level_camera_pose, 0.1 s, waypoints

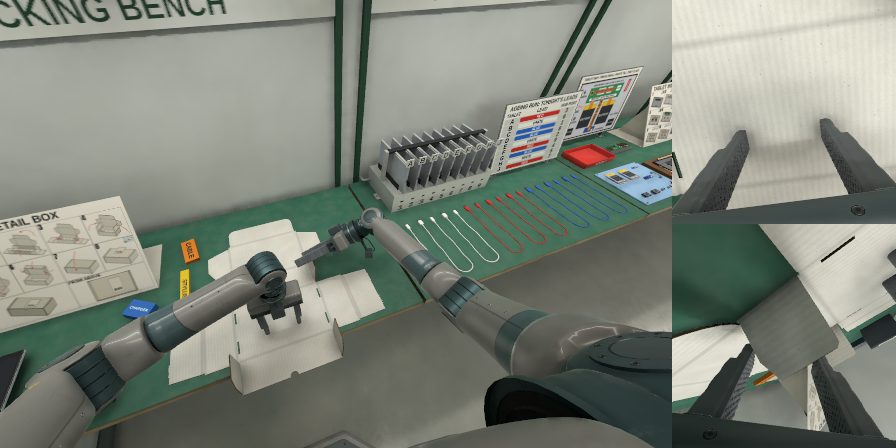R -106 710 533, -85 50 -15, -17 -54 -82, 63. L -151 758 338, 0 100 0, 94 0 35, 79. Base. Camera 773, 0 72 70, 100 0 0
R474677383415550485483446418063 L462689335500600500594500535079 B500500500

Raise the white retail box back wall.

R475675382413548487483448417062 L462691334500600500594500534080 B500499499
